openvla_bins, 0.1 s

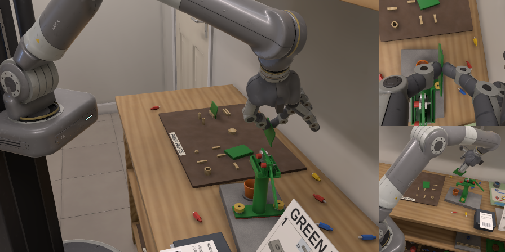R 194 -10 952, 12 57 82, 99 -16 -3, 0, tips 0 -12 175, 30 99 175, 0 9 178, -30 99 175. Camera 675, 0 -89 -46

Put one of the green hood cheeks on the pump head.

129 133 112 123 127 130 0 128 128 128 128 128 128 128 128 128 128 128 128
